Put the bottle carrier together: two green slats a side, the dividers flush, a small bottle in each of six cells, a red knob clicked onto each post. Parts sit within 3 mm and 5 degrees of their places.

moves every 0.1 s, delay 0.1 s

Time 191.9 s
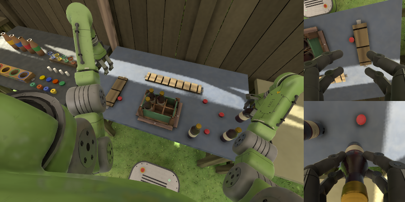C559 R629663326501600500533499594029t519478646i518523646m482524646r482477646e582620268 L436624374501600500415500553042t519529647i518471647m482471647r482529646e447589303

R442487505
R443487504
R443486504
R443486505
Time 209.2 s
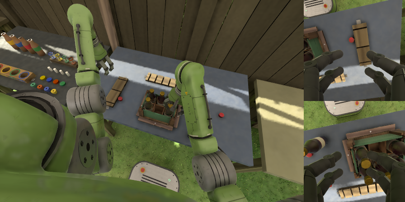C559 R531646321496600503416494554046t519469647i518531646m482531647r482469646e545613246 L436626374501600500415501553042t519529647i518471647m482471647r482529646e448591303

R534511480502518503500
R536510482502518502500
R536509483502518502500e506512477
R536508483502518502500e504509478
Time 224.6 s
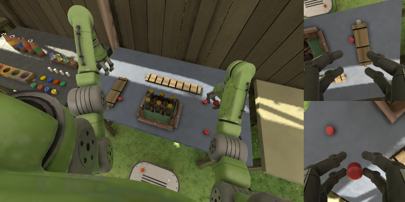C559 R582656338501600500457500590026t518479647i518521647m482522647r482478647e560619267 L436626374501600500415500553042t519529647i518471647m482471647r482529646e447591303

R444486499r500504499
R444487499m500496499
R444487499
R444488498
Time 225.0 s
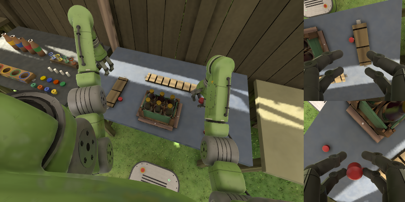C559 R558651338501600500457500590026t518479647i518521647m482522647r482478647e552616266 L436626374501600500415500553042t519529647i518471647m482471647r482529646e447591303

R444487498
R445487498
R445487499m500496498r500504498
R445487499
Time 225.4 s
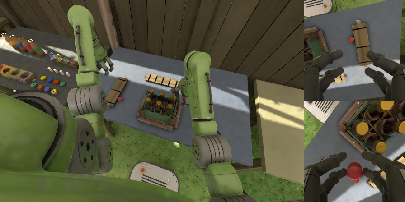C559 R536646339501600500457501590026t518479647i518521647m482522647r482478647e543611267 L436626374501600500415500553042t519529647i518471647m482471647r482529646e447591303

R445487499r500505498
R445487499m500496499
R445488498m500495499
R445492498r500505499
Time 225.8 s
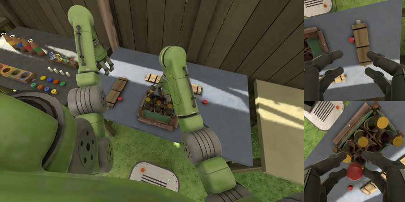C559 R512641339501600499457501590026t518479647i518521647m482522646r482478646e534606270 L436626374501600500415500553042t519529647i518471647m482471647r482529646e448591303

R445497498
R446508498
R449519499
R459532499r500505500
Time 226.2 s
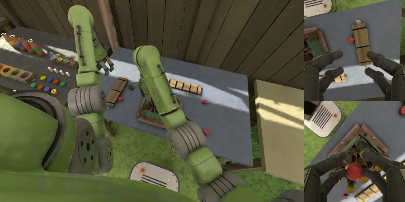C559 R490644340501600499457501590026t518479647i518521647m482522646r482478646e522608275 L436626374501600500415500553042t519529647i518471647m482471647r482529646e448591303

R468542499
R480548498m500494500
R489549498
R496540498
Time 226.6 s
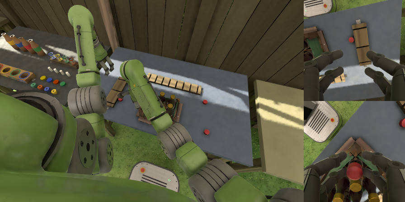C559 R480663339501600499457502590026t518479647i518521647m482522647r482478647e518618275 L437626374501600500415500553042t519529647i518471647m482471647r482529646e448591303

R500527499r500506498
R501513499m500494498
R502504499
hold
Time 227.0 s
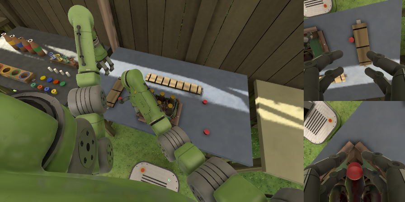C559 R479670340500600499457501590026t518479647i518521647m482522647r482478647e518621275 L436626374501600500415501553042t519529647i518471647m482471647r482529646e448591303

hold
Rr500506498
Rm500494498
hold
R502500499r500506498
Rm500494498
